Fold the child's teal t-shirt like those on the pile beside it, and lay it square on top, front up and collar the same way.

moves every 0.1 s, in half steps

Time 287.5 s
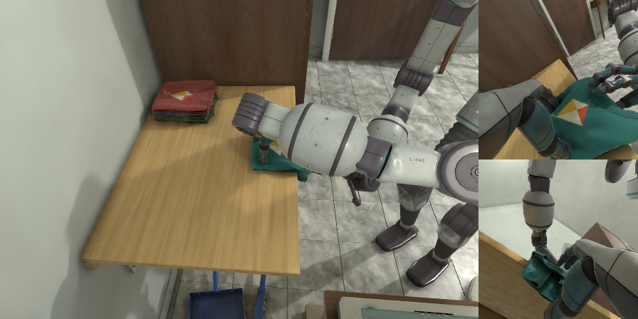C546 R537679425401493511507400499099t521498653i530618655m506618655e649667507 L507669425500600501492501400082t521493653i530392654m506390654e600617351

R477498503t500501500i500499500m500499500
R487494501
R497492500t501503500i500497500m500497500
R503492500500500497500t501505501m500499500
R506494500t500502500m500499500
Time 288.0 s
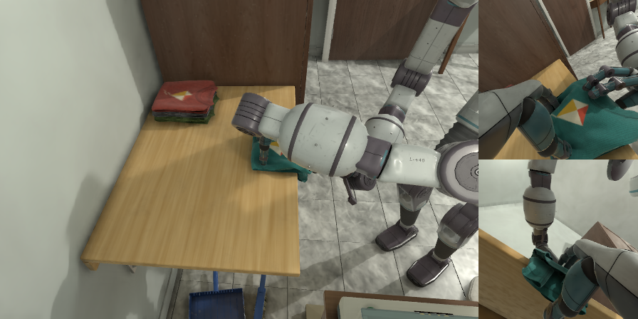C546 R534678425401493510507400499095t521500653i530616655m506616655e648667508 L507669425500600501492501400082t521493653i530392654m506390654e600617351

R507494499t500503500i500497500m500497500e514498500 Lt500501500
R510496499499500499500t500506500i500495500m500498500
R510494499t500501500i500498500m500499500
R508494500t500502500i500497500m500497500
R507494499501500499500t500502500i500497500m500495500
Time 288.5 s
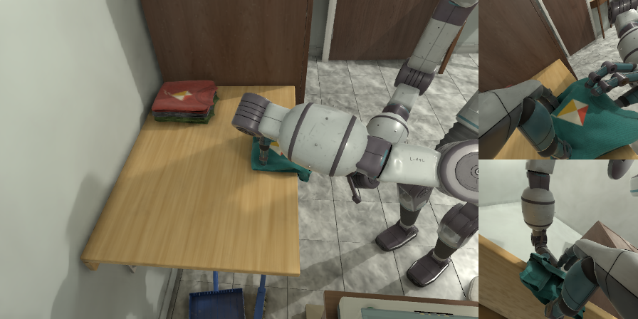C546 R536676425401495511505400500087t522505653i530611655m506614655e651667508 L507669425500600501492501400082t521494653i530392654m506390654e600617351

R507496499t500504500i500495500
R507494499t500504500i500495500m500495500
R507494499499500499500t500504500i500495500m500495500
R507494499t500504500i500496500m500495500
R506494500t500504500i500495500m500495500
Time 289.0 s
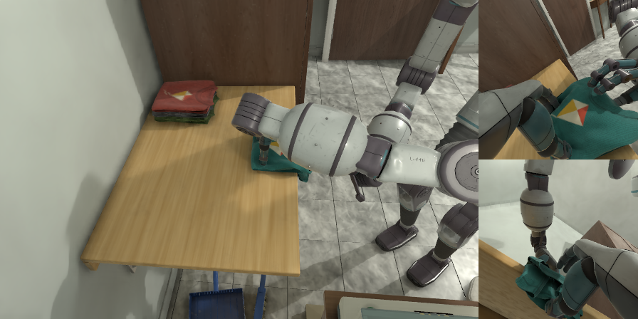C546 R538675425401496511504400500075t522510653i530605654m506606655e653666509 L507669426500600501492501400082t521494653i530392654m506390654e600617351

R504494499501498499500t500504500i500496500m500495500
R501494499t500504500i500495500m500495500
R501492499499500499500t500504500i500496500m500495500
R500492500t500504500i500495500m500495500
R501492499500500497500t500504500i500495500m500495500
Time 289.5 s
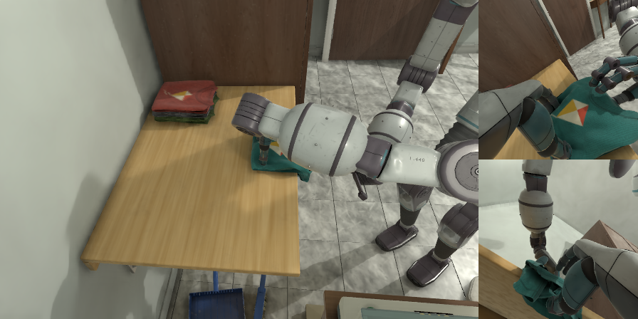C546 R539673424401498510502400500062t522516653i530598654m506599655e654666510 L507669426500600501492501400082t521494653i530392654m506390654e600617351

R501494501t500504500i500495500m500495500
R501494501t500504500i500495500m500495500
R500494500t500506500i500495500m500495500
R499494499499500499500t500504500i500495500m500495500
R497494500t500506500i500495500m500495500
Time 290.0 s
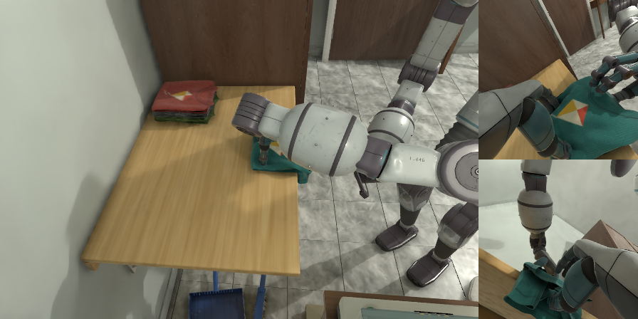C546 R539671424401499510501400500047t522523653i530589655m506590655e655666511 L507669426500600501492501400082t521494653i530392654m506390654e600617351

R496492501i500496500m500495500
R496492501501500499500t500507500i500495500m500495500
R497492500t500505500i500495500m500495500
R499494499t500505500
R499498499499500499500t500505500
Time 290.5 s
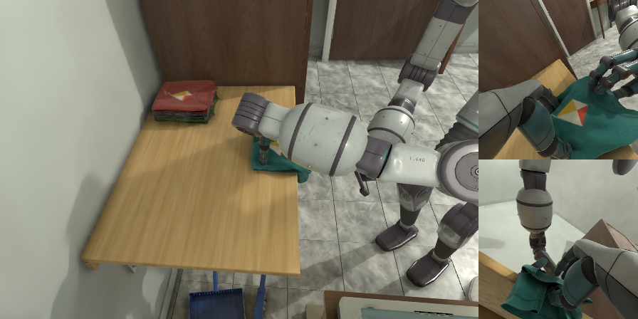C546 R539669425401500510500400500032t522530654i530582655m506583655e655665512 L507669426500600501492501400082t521494653i530392654m506390654e600617351

Rt500504499i500498499m500498499
Rt500501500i500501500m500499500
Rt500501500i500501500
hold
Rt500505499i500497500m500499500
Rt500506498m500498499
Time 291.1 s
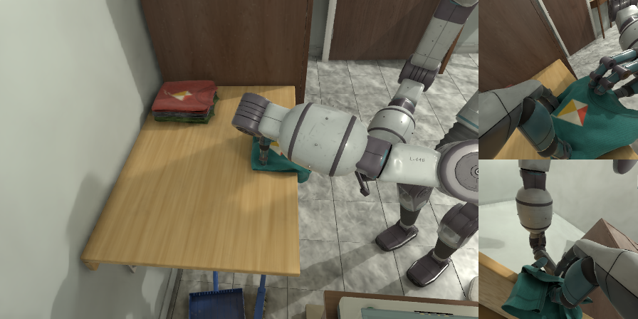C546 R539669425401500510500400500027t522534653i530582654m506581655e655666511 L507669426500600501492501400082t521494653i530392654m506390654e600617351

Rt500504499
Rm500499500
Rt500499501
Ri500501500
hold
Rm500499500
hold
Rt500499500
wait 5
R507502499500500503500
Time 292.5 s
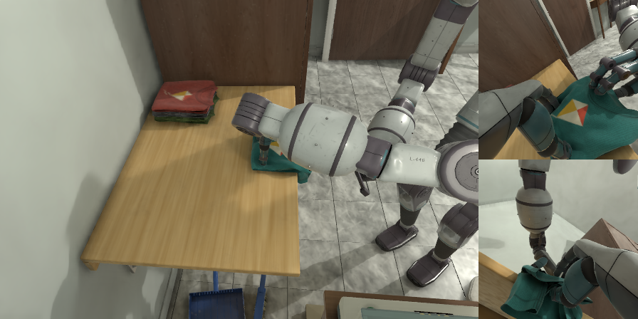C546 R539669425401500510500400500023t522536653i530580654m506579654e655666511 L507669426500600501492501400082t521494653i530392654m506390654e600617351

R517502497501500507500t500499500i500501500m500501500
R523502497501500507500t500496500i500505500m500505500
R521502499501502507500t500498500i500502500m500503500
R520502497t500496500i500505500m500506500
R520502497500500506500t500499500i500501500m500502500
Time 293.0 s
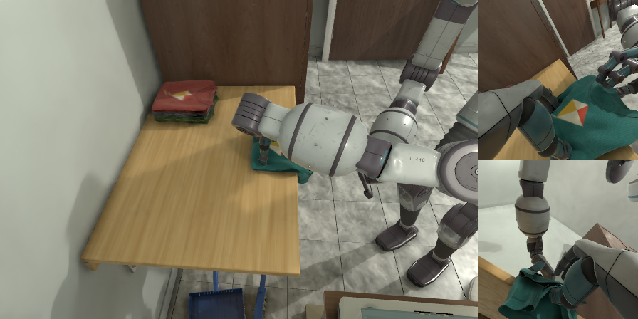C546 R544669424401495511505400499030t521533653i530583654m506583654e656665511 L507669426500600501492501400082t521494653i530392654m506390654e600617351

R517504497501500507500t500495500i500505500m500505500
R514506497501500507500t500498500i500501500m500501500
R509510497501500507500t500495500i500504500m500504500
R507510499500500508500t500498500i500501500m500502500
R506510500501500510500t500495500i500505500m500505500
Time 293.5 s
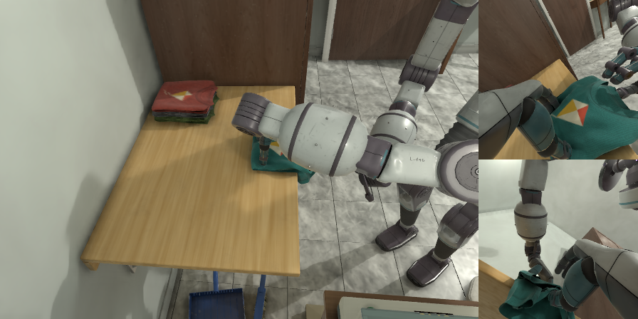C546 R547670424401489510511401499040t521528653i530588654m506588654e655666511 L507669426500600501492501400082t521494653i530392654m506390654e600617351

R506512500501500510500t500499500i500502500m500502500e496504490
R506512500501500510500t500496500i500505500m500504500
R507512499501500507500t500498500i500501500m500501500
R506510497501500507500t500495500i500504500m500504500
R507510499501500507500t500498500i500501500m500501500
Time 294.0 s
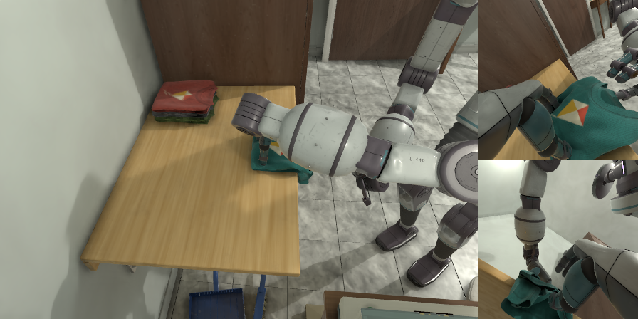C546 R549673423402481510519402498048t521524653i530592654m506592654e654666509 L507669426500600501492501400082t521494653i530392654m506390654e600617351

R507510499500500508500t500496500i500504500m500504500
R507512499500500508500t500499500i500501500m500501500
R503512500501500510500t500496500i500504500m500505500
R500512500501500510500t500499500i500501500m500501500
R497512500501500510500t500495500i500504500m500504500
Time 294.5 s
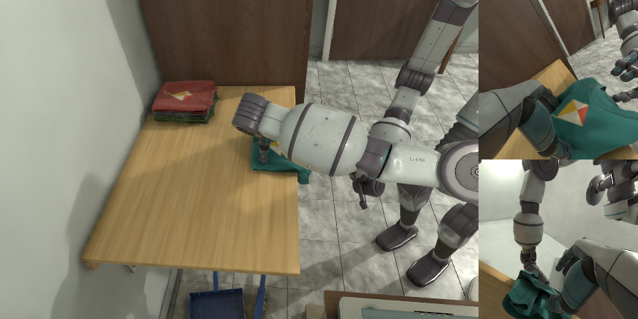C546 R551675423404472509528404497057t521519653i530597654m506597654e651667507 L507669426500600501492501400082t521494653i530392654m506390654e600617351

R496512499500502508500t501499500i500501500m500501500
R496512499501502507500t501495500i500504500m500504500
R497512500501500507500t500499500i500501500m500501500
R496514501501500510500t500496500i500504500m500504500
R496512501501500510500t500499500i500501500m500501500
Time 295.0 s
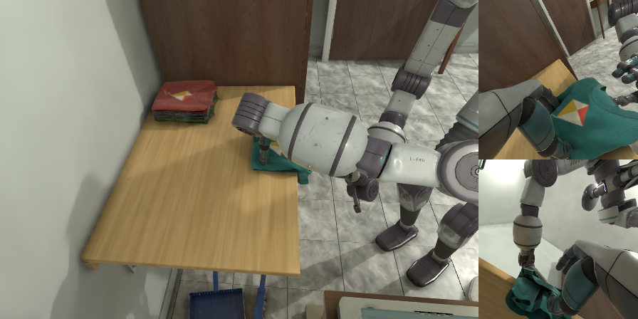C546 R550678423407465510534406496064t521516653i530600654m506600654e647668504 L507669426500600501492501400082t521494653i530392654m506390654e600617351

R497514500501500510500t500496500i500504500m500504500
R499512499500500508500t500499500i500501500m500501500
R497512500500500508500t500496500i500504500m500504500
R497512500501500507500t500499500i500501500m500501500
R493512501503500509500t500496500i500504500m500504500
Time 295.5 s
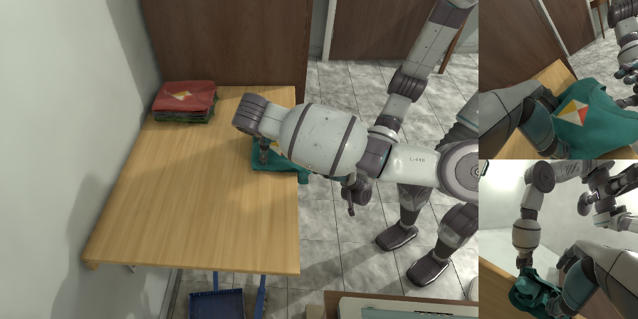C546 R550680423410458509542409496072t521512653i530604654m506604654e642669501 L507669426500600501492501400082t521494653i530392654m506390654e600617351

R484510501501500507500t500493500i500507500m500506500
R477508503500500508500t500490500i500510500m500509500
R475508503501500507500t500489500i500511500m500511500
R475508503501502507500t500492500i500508500
R475508503500502506500
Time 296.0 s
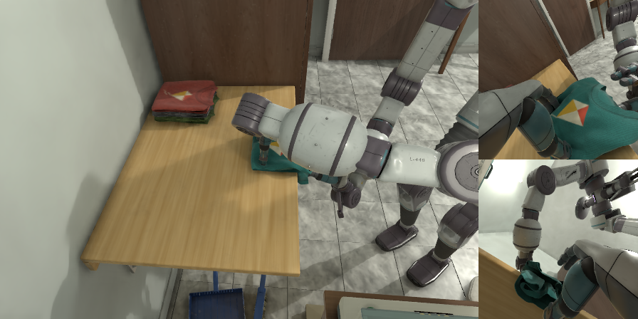C546 R545683424413451509549413494098t521499653i530617655m505617655e636670497 L507669426500600501492501400082t521494653i530392654m506390654e600617351

R469502503
R462498504e480500489
R462492504500500500500e483498494
R466488503e486498500
R475478503e490498510
